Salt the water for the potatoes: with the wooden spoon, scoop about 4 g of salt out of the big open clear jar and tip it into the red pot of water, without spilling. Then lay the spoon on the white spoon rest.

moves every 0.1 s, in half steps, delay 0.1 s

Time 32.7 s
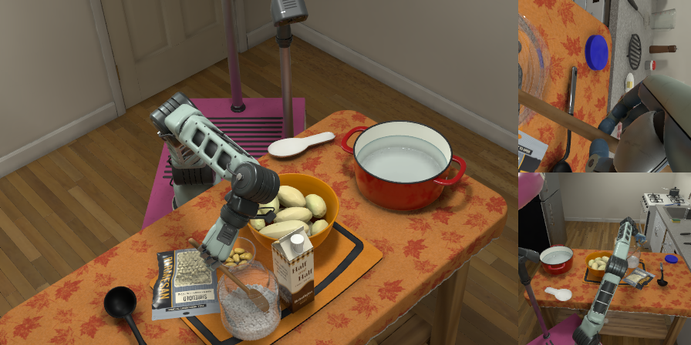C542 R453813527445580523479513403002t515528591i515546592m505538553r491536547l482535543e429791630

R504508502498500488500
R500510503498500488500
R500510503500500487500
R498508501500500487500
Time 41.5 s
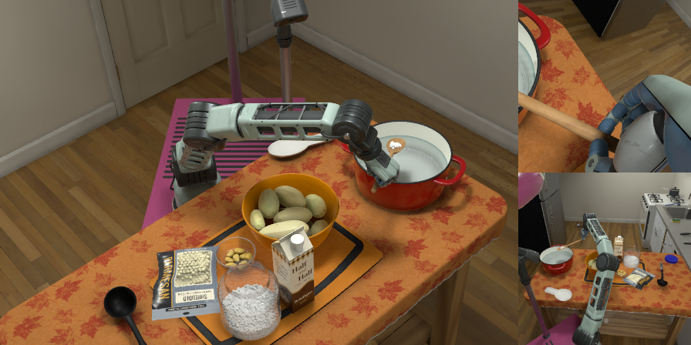C542 R557815590485595526590524463002t515528591i515546592m505538553r491536547l482535543e448796627

R514500504
hold
R498496504
hold
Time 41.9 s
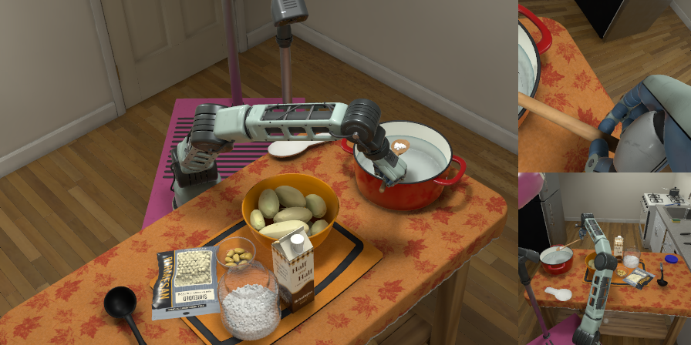C542 R560816590484596524590524464002t515528591i515546592m505538553r491536547l482535543e453798627

hold
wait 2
R496496501
hold
hold
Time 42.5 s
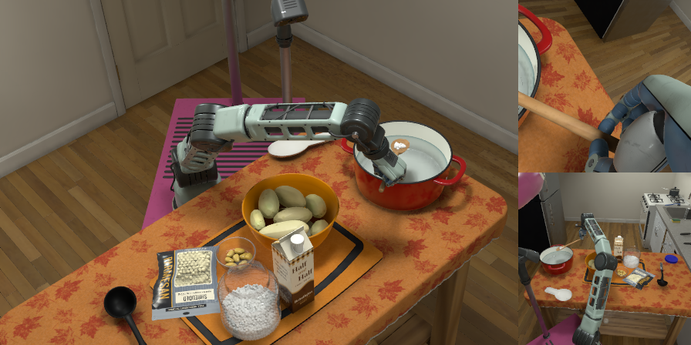C542 R560816590484596524590524464002t515528591i515546592m505538553r491536547l482535543e452797627

hold
R498492504496498501500
R499482508491498502500
R502470514484500506500
R505460519476500509500
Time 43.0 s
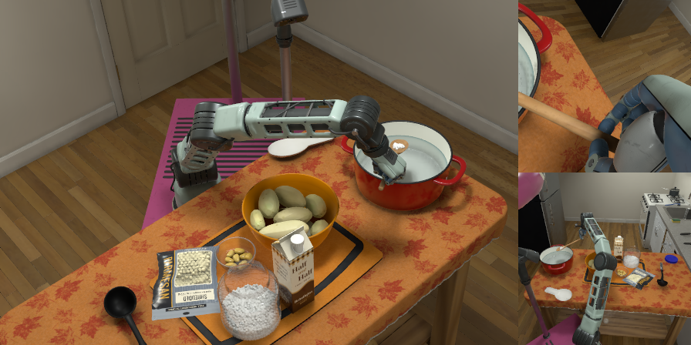C542 R559814590483596521590523464002t515528591i515546592m505538553r491536547l482535543e452796629

R508452525469500510500
R509452529468500511500
R509452536468500511500
R510454541465500511500
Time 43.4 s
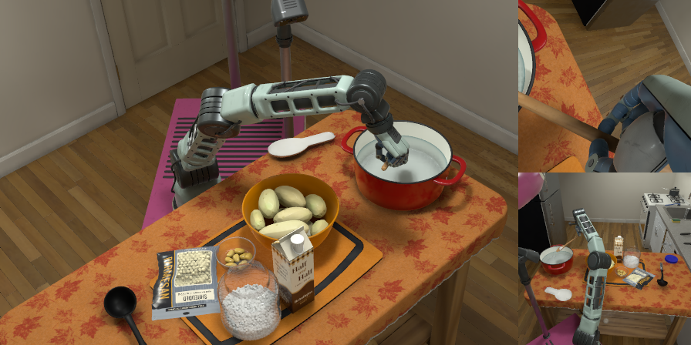C542 R561805594476597501589522459002t515528591i515546592m505538553r491536547l482535543e458792638

R512456542465500511500
R513458547466500513500
R515464550466500513500
R515466553466500510500e516488541
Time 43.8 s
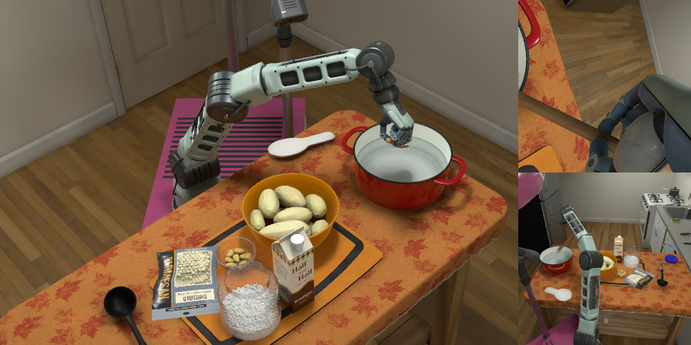C542 R563796602467592476587519454002t515528591i515546592m505538553r491536547l482535543e462788649

R515472553469498510500
R514478548472498510500
R509484536480500507500
R506490523487500503500
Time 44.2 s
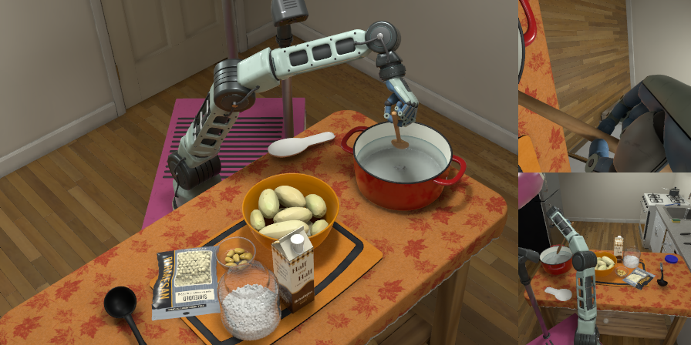C542 R567789612461581455586514451002t515528591i515546592m505538553r491536547l482535543e466785658

hold
hold
hold
R498498504
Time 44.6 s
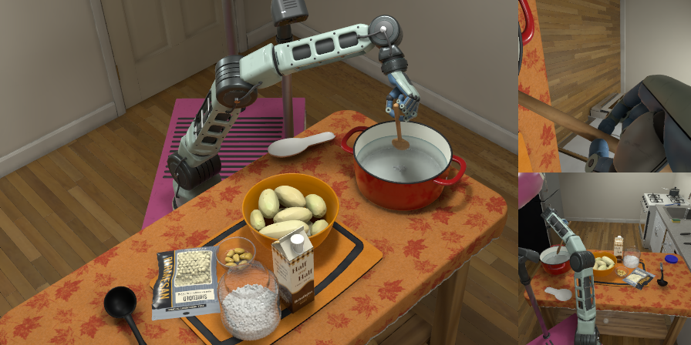C542 R568788615460577451586513450002t515528591i515546592m505538553r491536547l482535543e467785660

hold
hold
hold
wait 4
R497488503501496502500
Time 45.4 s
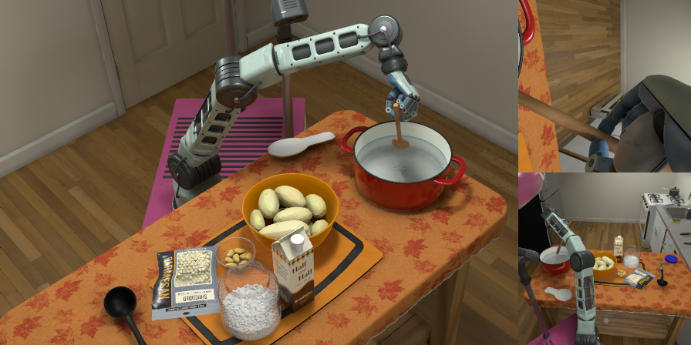C542 R568789615460577451586513450002t515528591i515546592m505538553r491536547l482535543e467785660

R494480505501492502500
R491476510504484502500
R487474513510474502500
R486478517514468504500
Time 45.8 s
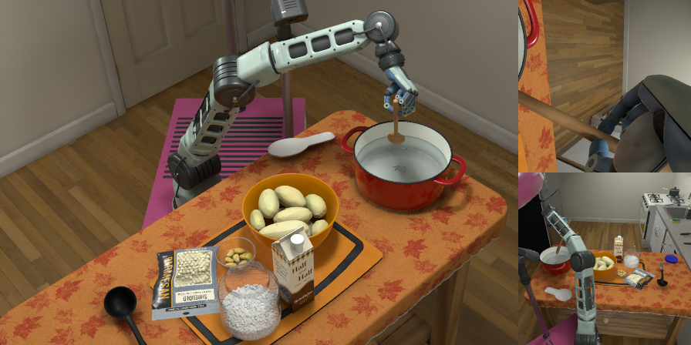C542 R566785616463578449590515458002t515528591i515546592m505538553r491536547l482535543e465784660

R484484518514466504500
R485490523514466504500
R486498524515468506500
R486504527516466507500e481500480
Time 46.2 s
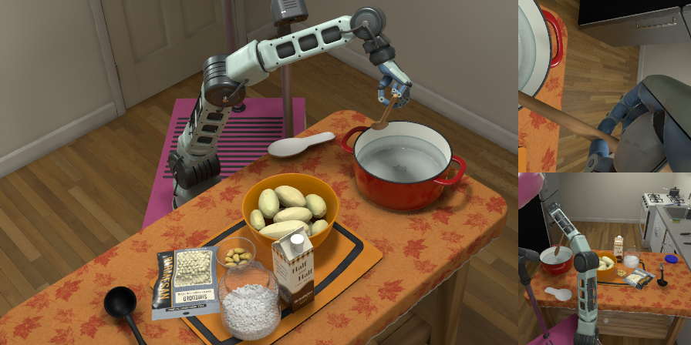C542 R564782620474582450596522485002t515528591i515546592m505538553r491536547l482535543e459783659

R489508530516466507500e481502477
R490512532516468507500
R491516533518468509500
R490522535516468510500
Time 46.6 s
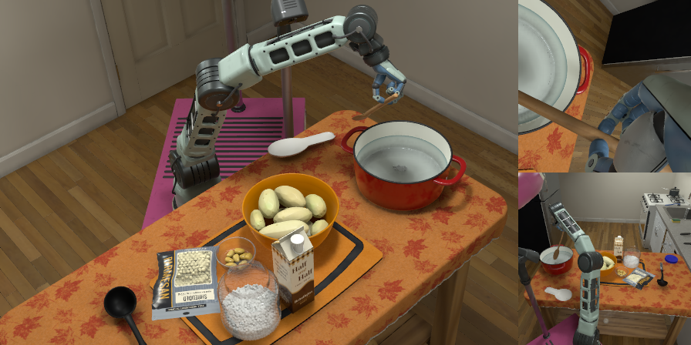C542 R562785626481587454595527512002t515528591i515546592m505538553r491536547l482535543e455783655

R491526536516468510500
R492528540516468510500
R492532543516470510500
R492534546517468512500
